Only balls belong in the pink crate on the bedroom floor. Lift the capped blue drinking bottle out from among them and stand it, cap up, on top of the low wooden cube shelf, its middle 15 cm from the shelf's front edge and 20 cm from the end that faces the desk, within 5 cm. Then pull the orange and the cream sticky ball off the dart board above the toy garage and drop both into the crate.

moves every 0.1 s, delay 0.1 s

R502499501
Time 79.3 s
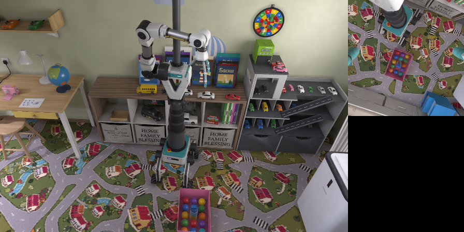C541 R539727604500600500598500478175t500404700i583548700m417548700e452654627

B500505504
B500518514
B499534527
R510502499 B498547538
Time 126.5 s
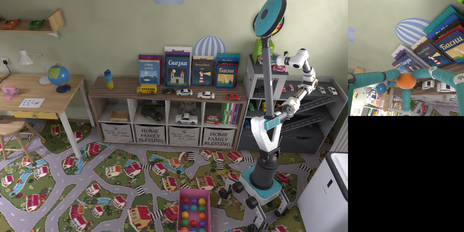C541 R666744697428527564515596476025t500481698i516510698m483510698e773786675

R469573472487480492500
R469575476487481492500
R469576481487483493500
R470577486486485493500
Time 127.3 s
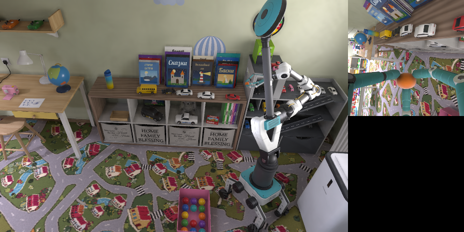C541 R647795683418552524541582460025t500481698i516510698m484510698e781801669

R477582496491492493500
R479583496492494494500
R481584497493495494500
R483584497495496494500t500507498i490495497m510494496
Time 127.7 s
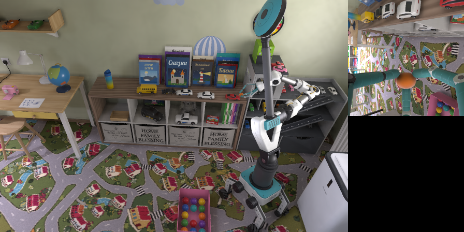C541 R640822681421560511550574455026t500481698i517510698m483510698e781805670

R484584497496496494500t500509497i488494496m512493495e493511510
R485584497497497495500t500510497m513492495e489511512
R485584497498498495500t500509497
R485585496499498495500i487493496
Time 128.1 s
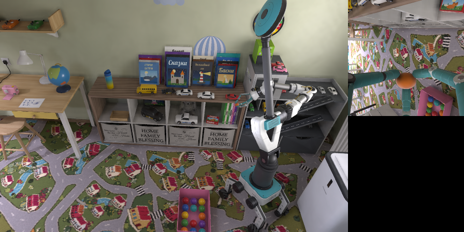C541 R634853680424565504557568454025t500481698i517510698m484510698e777810675

R485585496500499495500
R485585494501499495500
R485585494502499495500e471526523
R484585494502500495500e468529523
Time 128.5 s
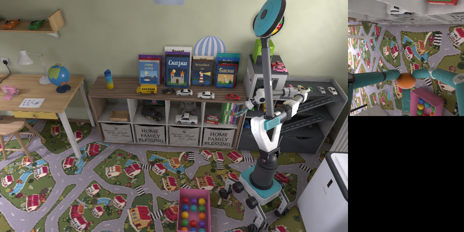C541 R629881679428569503561565455025t500481698i516510698m484510698e769817682

R484585494502500495500e466532522
R483584494502501495500e463538520
R482584494502501495500e461542517
R480583494502502495500e460546513
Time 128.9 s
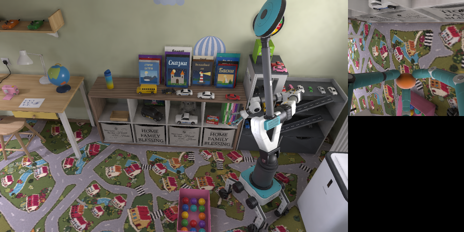C541 R625905678431572504564563456025t500481698i516510698m484510698e761825687

R479583494502502495500e458549509
R478583494502503494500e456552504
R477583495502503494500e456552500
R476582495502503494500e455552496
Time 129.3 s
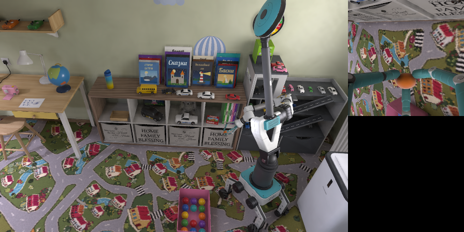C541 R618936677436576507566560455025t500482698i516510698m484510698e744845691

R477578495501503495500e456548493
R479573495501503495500e458544490
R481565496501503495500e462539489
R483558496501502496500e465534488
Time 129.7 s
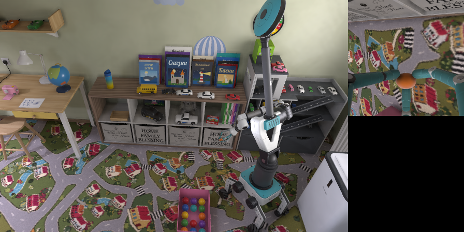C541 R612958676440579509568557454025t500482698i516510698m484510698e734856689

R487544497501502497500e472526490
R492526498
Rt500506499i491495497m511494497
Rt500504499i494496498m508496497
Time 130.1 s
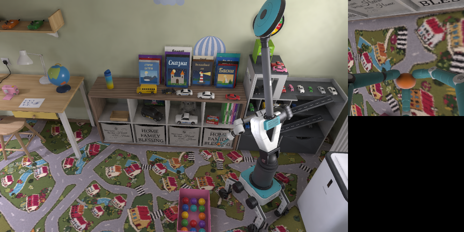C541 R608972676442581510569555453025t500482698i516510698m484510698e724865686

R500500499
hold
Ri493497498
B499501505
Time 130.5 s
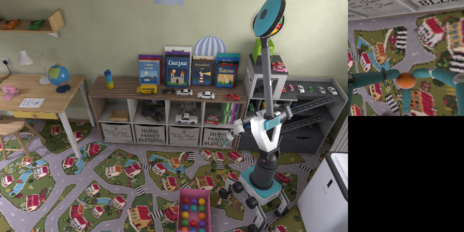C541 R608972675442581511569555453026t500481698i517509698m484510698e724866685

B498503514
B497505525
B496507535
B494509544
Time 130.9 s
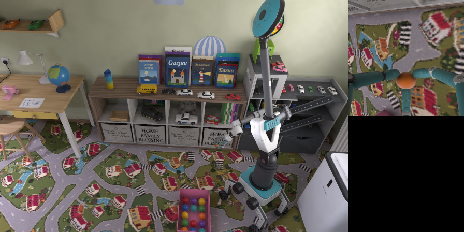C541 R601972670442581507571555456026t500481698i517510698m483510698e718866686

B493510552
B492511560
B491513568
B490514574
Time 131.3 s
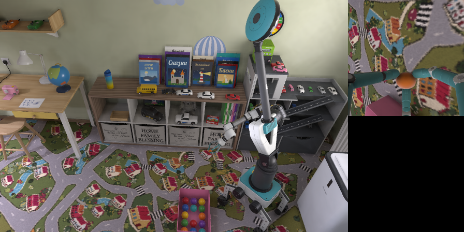C541 R581972651442581498577555469026t500480698i517510698m483510698e696866685

B489515578
B489515580
B489515582
Rm508494498 B489515583
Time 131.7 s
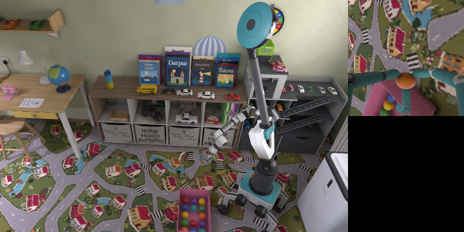C541 R557972614444581483583555490026t500480698i517510698m483510698e655866676

B488515582
B489515579
B490515575
B491514570
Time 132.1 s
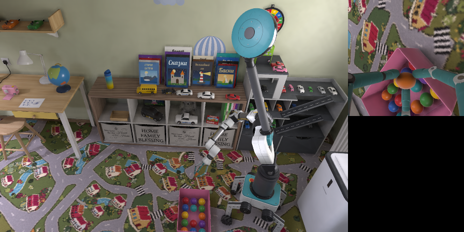C541 R544972576450581471583555509026t500480698i517510698m483510698e625866659

B491512564
B492510557
B493509549
B495508540
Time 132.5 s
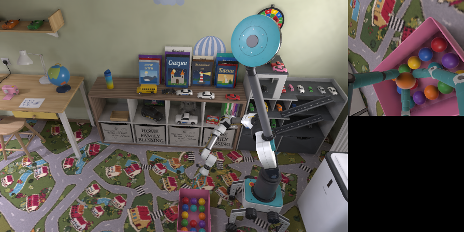C541 R540972550455581463581555522026t500480698i517510698m483510698e610866647

B496506530
B498504520
hold
Ri493496498m509496497
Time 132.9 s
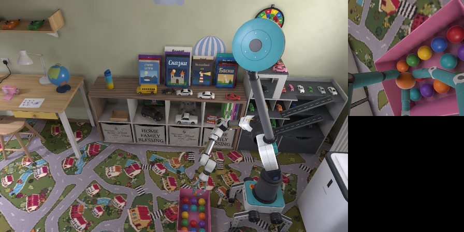C541 R540972536458581460579555528026t500480698i517510698m483510698e599866636

hold
hold
hold
R498515491503501498500
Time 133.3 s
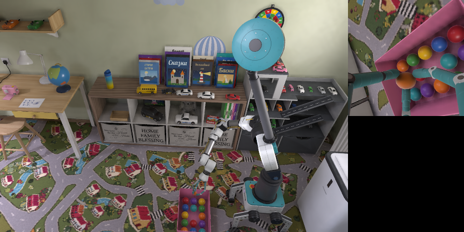C541 R540972537458581460579555528027t500480698i517510698m483510698e600866637

R496533482506503495500
R494553471510504492500e475527443
R493563466512505490500e473529428
R492569467511504491500t500506499i491495497m510494497e476529420
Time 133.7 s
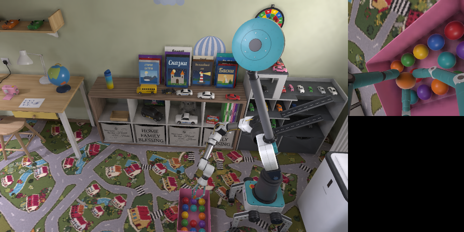C541 R539984532462586466582549529027t500480698i517510698m483510698e596870628

R491570472509504493500t500508498i489494496m512493495e484528420
R492567479507502495500t500509498i487493496m514492495
R491561485
R492553491m513492495
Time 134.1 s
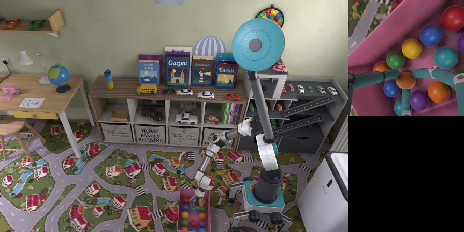C541 R536999523468592476587538531026t500481699i516509698m483510698e590881598

R493545495501501500500
R495529498
R498515499
Rt500507498i490495496m510494496
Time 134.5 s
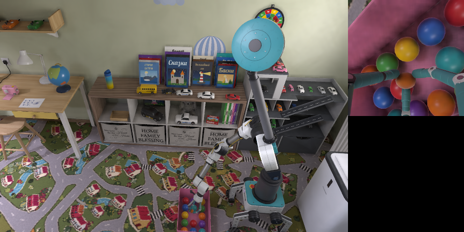C541 R534999522469592477588537531025t500481699i516509698m483510698e592885584

Rt500505499i493497498m508495498
hold
hold
Rt500503499i497498499m504498498
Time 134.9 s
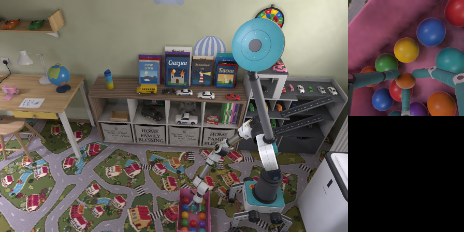C541 R534999522468592477588538530026t500480699i516509698m483510698e592886583

Rt500501500i500499500m500500499
Rt500499500i501500500
Rt500498500i501501500m499500500
Rt500498500i501501500m499501500
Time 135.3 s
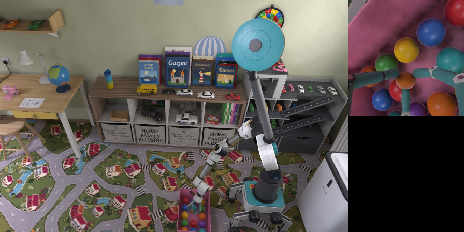C541 R534999521468592477588538530029t500479699i518510698m482511698e592886583

Rt500497500i502501500m498501500
Rt500491500i508505500m492505500
Rt500490500i509505501m491505501
Ri508505501
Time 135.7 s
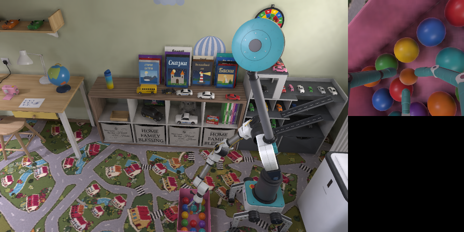C541 R534999521468592477588538530041t500472699i523513699m477513698e592886583

hold
Rt500499500
hold
R502489501
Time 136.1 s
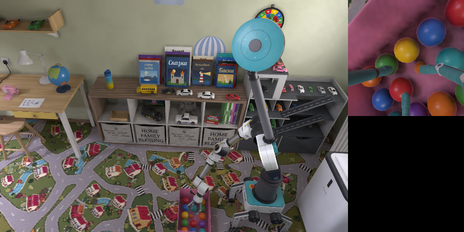C541 R534999521468592477588538530053t500467699i528516699m472516699e592886583

R505473503
R507453507499499501500
R510436512498499502500
R510425518496498504500e497471577
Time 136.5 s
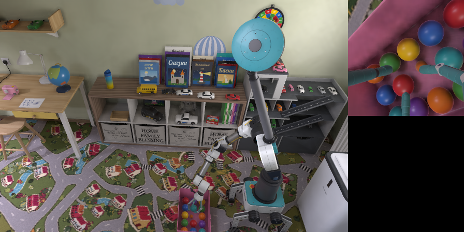C541 R535999523468592477587538531053t500467699i528517699m472516699e591883592

R510419525494497505500e504467582
R510417531491496507500e511463583
R510417535489495508500e519461582
R511416535489495509500e523457577
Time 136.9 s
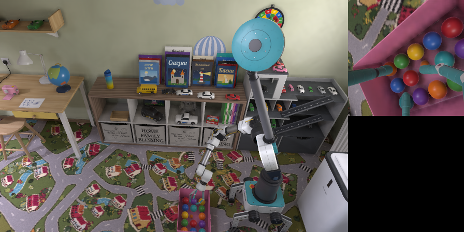C541 R538985532462587468583547530053t500467699i528517699m472516699e593871624

R510415532490495508500e524454569
R512414529491496506500e522451561
R512413525492496505500e521449554
R513413523493496504500e521447549
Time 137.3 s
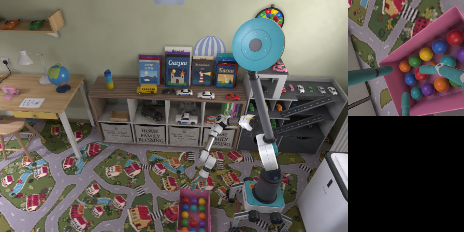C541 R540957541457580458577557528053t500467699i528517699m472516699e601856645

R513413521494496503500e522446544
R512412521495496502500e524445540
R512412520495497502500e527445537
R512412519495497502500e531446533
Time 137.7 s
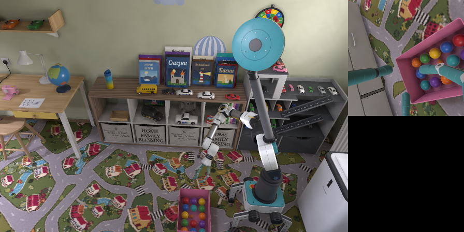C541 R544929548456576452574561528053t500467699i528517699m472516699e608839659

R511412518495498502500e535448530
R510412517495498502500e538452526
R509411515494499501500e540457522
R508411514494499501500e542462519
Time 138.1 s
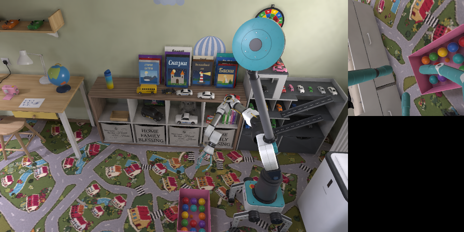C541 R547901554455572447573564526053t500467699i528517699m472516699e619823668

R507411513494499500500
R507411513495500501500
R507410513495500501500
R508410512495501502500
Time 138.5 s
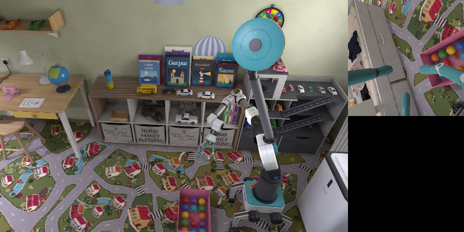C541 R549873559455569443572566522053t500467699i528517699m472516699e632813672

R509410512496501504500
R509411511497501505500
R510411511497502506500
R510411511497503506500
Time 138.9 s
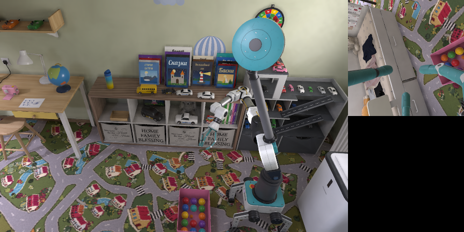C541 R551844563451565442570570518053t500467699i528517699m472516699e642808674

R511411512498503507500
R511411513499504508500
R512412514499505510500
R513413516500507511500
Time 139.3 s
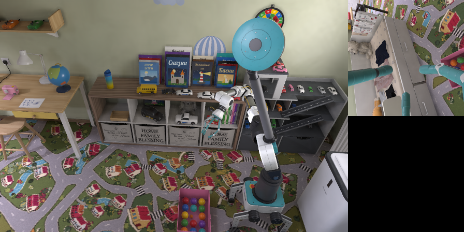C541 R553819567444560443565575514053t500467699i528517699m472516699e645805674

R513413519500508512500
R514414521501509514500e505489499
R514415523501510515500e504488498
R514416525502512516500e501486498
